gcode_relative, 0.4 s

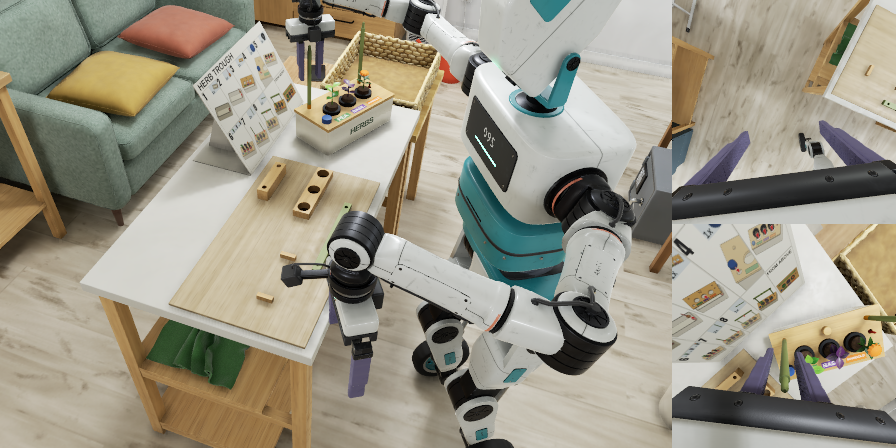R 378 -653 1019, 0 0 -100, -99 -14 0, 39. L 504 326 1088, 0 0 -100, 0 -100 0, 128. Base. Camera 660 810 1874, -18 -69 -70, -98 22 4

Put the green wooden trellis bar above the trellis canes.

T1 G91 G1 X3.9 Y66.6 Z8.4 A0.1 B-0.1 C-3.8 S45.5
